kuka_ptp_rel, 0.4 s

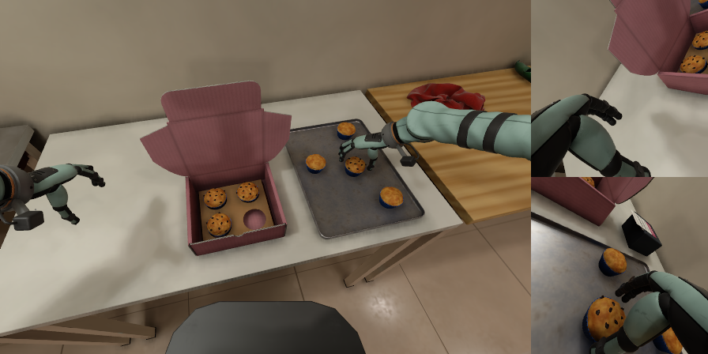R joints 73 64 -92 79 140 -39 -46, 537 -259 46, 0 0 -100, 48 88 0, 67, tips 12 -1 105, 20 78 105, 5 79 106. L joints -20 85 20 140 82 -72 61, 337 344 175, 0 0 -100, -99 13 0, 70, tips 13 2 104, 18 -80 105, 4 -81 105. Torso joints 301. Base. Head 0 50. Camera 105 0 570, 59 0 -81, 0 -100 0

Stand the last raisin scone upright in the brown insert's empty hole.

R: PTP_REL {A1 -1.13, A2 -0.58, A3 0.44, A4 -0.73, A5 -0.13, A6 0.38, A7 -0.87}
R: GRIP(53.0)
R: SET_thumb({thumb_x 0.5, thumb_y 1.9, thumb_z 0.1})
R: SET_index({index_x 0.0, index_y -3.6, index_z 0.1})
R: SET_middle({middle_x 0.0, middle_y -3.5, middle_z -0.5})
L: GRIP(70.2)
